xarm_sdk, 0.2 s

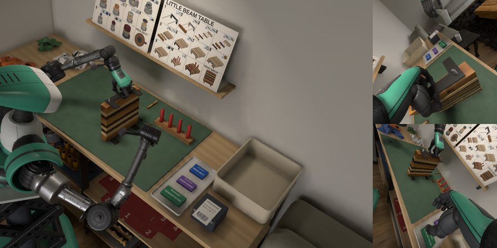R 505 -234 1110, -1 -1 -100, 46 89 -1, 52, tips 15 13 124, 21 80 126, 4 80 126, -13 81 121, -27 83 109. L 547 176 1062, 2 3 -100, -41 91 2, 12, tips 17 -28 107, 17 -64 108, 6 -45 63, -10 -43 56, -22 -42 51. Base. Camera 45 -1182 2232, 41 62 -67, 89 -44 14
right.set_servo_cartesian([505.3, -233.9, 1110.1, -179.2, -0.4, 152.6])
right.set_gripper_position(463)
right.move_thumb(14.6, 12.9, 124.4)
right.move_index(21.2, 80.3, 125.8)
right.move_middle(3.6, 80.0, 125.6)
right.move_ring(-13.0, 80.7, 121.5)
right.move_little(-27.2, 82.9, 109.2)
left.set_servo_cartesian([547.0, 176.2, 1061.6, 178.8, 1.5, -155.9])
left.set_gripper_position(104)
left.move_thumb(17.0, -27.9, 106.6)
left.move_index(17.4, -64.5, 108.3)
left.move_middle(6.4, -44.8, 63.0)
left.move_ring(-10.0, -43.3, 55.8)
left.move_little(-22.0, -42.3, 50.7)
base.move(0.0, 0.0, 0.0)

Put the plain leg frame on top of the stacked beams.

right.set_servo_cartesian([505.0, -234.1, 1110.4, -179.3, -0.4, 152.6])
right.set_gripper_position(467)
right.move_thumb(14.7, 12.1, 124.4)
right.move_index(21.2, 80.9, 125.8)
right.move_ring(-13.0, 80.8, 121.5)
right.move_little(-27.2, 82.6, 109.2)
left.set_servo_cartesian([547.0, 176.3, 1058.6, 178.9, 1.6, -155.9])
left.set_gripper_position(0)
left.move_thumb(17.5, -32.9, 104.6)
left.move_index(18.4, -57.5, 104.8)
left.move_middle(6.3, -44.3, 63.6)
left.move_ring(-10.1, -43.5, 55.6)
left.move_little(-21.7, -42.3, 50.6)
base.move(-0.1, 0.0, 0.0)
